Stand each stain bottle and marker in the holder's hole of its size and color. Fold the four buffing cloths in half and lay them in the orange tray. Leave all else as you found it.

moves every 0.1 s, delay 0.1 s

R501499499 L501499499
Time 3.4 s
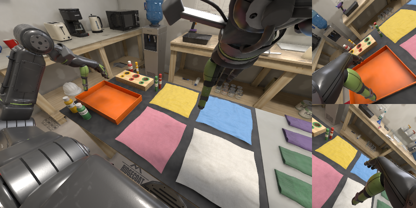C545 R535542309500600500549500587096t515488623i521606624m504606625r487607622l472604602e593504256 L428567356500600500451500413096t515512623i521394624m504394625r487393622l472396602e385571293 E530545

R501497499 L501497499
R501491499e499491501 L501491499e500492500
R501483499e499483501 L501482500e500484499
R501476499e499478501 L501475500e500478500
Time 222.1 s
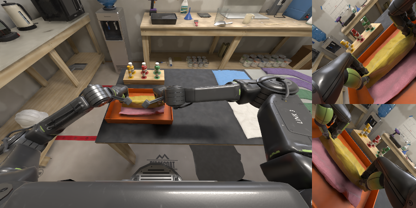C552 R503609343500598518464483592000t513537626i517551625m503549626r487547622l472549609e589558309 L458610344500598517478517404000t516466624i522453624m505455624r488453622l472451609e389589275 E500552

R501504491503500500500 L501504491503500500500
R501503493 L501502493
R501501495 L500501495501500500500
hold
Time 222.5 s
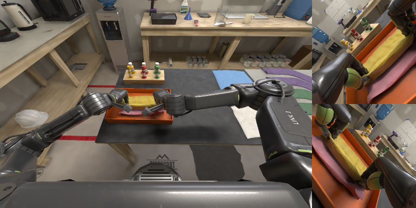C552 R503611339500598521464480591000t513537626i517551625m503549626r487547622l472549609e589560309 L458612340500598521478521405000t516466624i522454624m505455624r488453622l472451609e387591271 E500552

hold
hold
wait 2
R501499500 L501499499
hold
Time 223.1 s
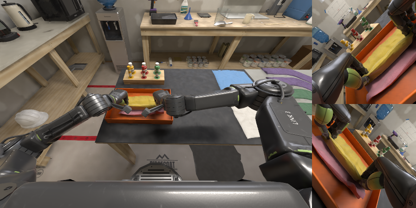C552 R503612339500598521464480591000t513537626i517551625m503549626r487547622l472549609e588560309 L457612340500598521478521405000t516466624i522453624m505455624r488453622l472451609e387591270 E500552

hold
hold
R501499499501500500500t504522491i503487495m501496497r500502500l500502500 Lt501486495i498507497m500501499r500498500l500498500
R501499498t503508496i504499499m501506499r500508500l499507501 L501498499t500495498i499495501m499490501r499489501l498491501
R501499498t501492499i502514501m501516500r499518501l499519501 Lt499507500i499483501m499482501r500484500l499481501
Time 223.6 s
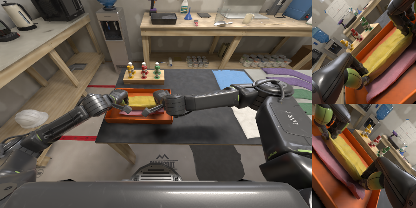C552 R503612339500598522464480591000t514537626i518551626m503549626r487547622l472550609e588560309 L458612340500598521478521405000t516466624i522453624m505455624r488453622l472451609e387591270 E500552

Rt500485499i500518500m500520501r500519500l500520500 Lt499511501i501478501m499478501r500483500l500479500
Rt500483500i500520500m500515500 Li499480500m500484500r501490499l501486499
Rt500491500i500510499m500507500r501508499l501506499 Lm500491500r500491500l501493499
Ri500503499l501503499 Li499496500m500496500r500495500
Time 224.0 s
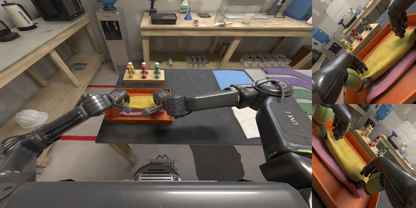C552 R503612339500598522464479591027t515526624i521567626m504568625r487567622l472570610e589560309 L458612340500598521478521405026t515474624i522434626m504434625r487435622l472430610e387591270 E500552

Ri500499500
hold
hold
R501499498 L500499498
R501498497 L500498497
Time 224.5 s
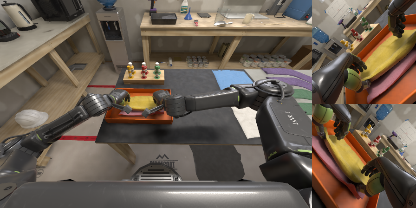C552 R503612339500598522464479591032t515523624i521570626m504570625r488571621l473573609e589560309 L458612340500598522478521405032t515477624i521430626m504430625r487430622l472428609e387591270 E500552

R501498496 L500498496
R500497496 L501498496
R500497496 L501497496
R501498496 L501497496
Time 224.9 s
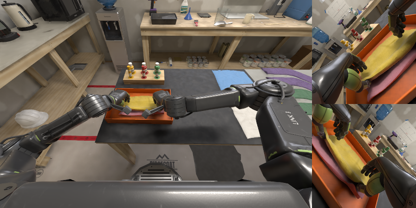C552 R503611338500598522464479591032t515523624i521570626m504570625r488571621l473573609e589560309 L458612338500598522478521405032t515477624i521430626m504430625r487430622l472428609e386591270 E500552

R501498497 L500498496
R501499497
hold
hold
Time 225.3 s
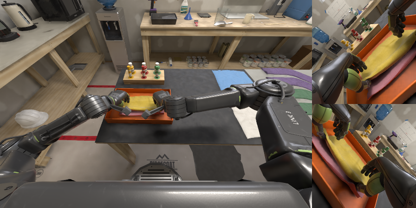C552 R503611337500598522464479591032t515523624i521570626m504570625r488571621l473573609e589560309 L457611337500598522478521405032t515477624i521430626m504430625r487430622l472428609e386590269 E500552

L501499499
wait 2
R500496499499500500500 L501496498
R501493498 L500493498499500500500
R501490497498501500500 L500490497498500500500
R501487496497502500500 L500487496497500500500e499491508
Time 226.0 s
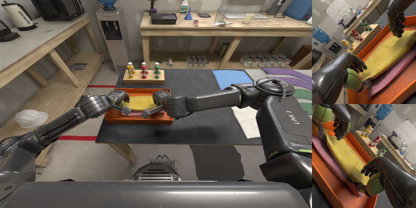C552 R503610336500598521464480591032t515523624i521570626m504570625r488571621l473573609e589559309 L458610337500598521478521405032t515477624i521430626m504430625r487430622l472428609e386590270 E500552

R501483495496502500500 L500483495496500500500
R502480495495501501500 L499479496495500500500
R502478500495501501500 L500478500495500500500
R502479505496501500500 L501478504495500500500
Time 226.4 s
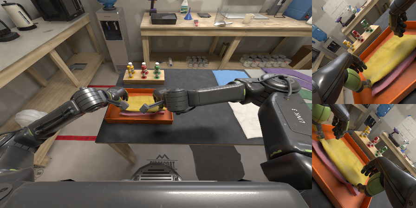C552 R503603334500599515466486593032t515523624i521570626m504570625r488571621l473573609e589555309 L457604335500599515478515404032t515477624i521430626m504430625r487430622l472428609e386586274 E500552

R501480509496501500500 L501479509496500500500
R500481511496500500500 L501481512497500500500
R501482513497500500500 L501482512497500501500
R501482513497500500500 L501482512496500501500
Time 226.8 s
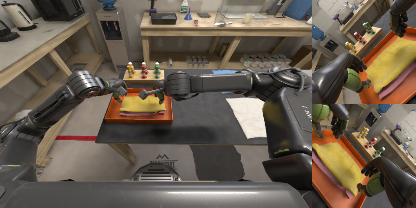C552 R503595338500600509467492594032t515523624i521570626m504570625r488571621l473573609e589549309 L457595339501600509478509403032t515477624i521430626m504430625r487430622l472428609e389583281 E500552

R501482512497500500500 L501481512496500500500
R501481512497500500500 L501482512497500500500
R501484510497500500500 L500485511498500500500
R500487508 L500487508498500500500
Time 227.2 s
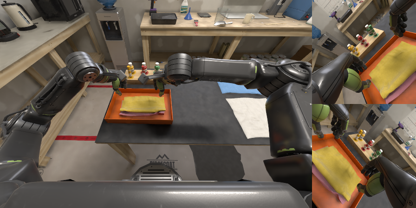C552 R503587343500600504467496594032t515523624i521570626m504570625r488571621l473573609e588545309 L457588344500600503477503403032t515477624i521430626m504430625r487430622l472428609e393578288 E500552

R500491505499500500500 L500490505
R501494503499500500500 L501493503499500500500
R501496501 L501496501
hold
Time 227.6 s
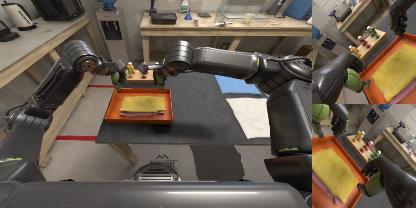C552 R503583346500600501467499594032t515523624i521570626m504570625r488571621l473573609e588543310 L457584347500600501477501403032t515477624i521430626m504430625r487430622l472428609e395576291 E500552

hold
R500501498t500494500i500506500m500506500r500506500l500506500 L500501497t500505500i500495500m500495500r500494500l501494500
R500504496 L501504495t500506500i500494500m500494500l501493500
R499508493 L501508493501500500500
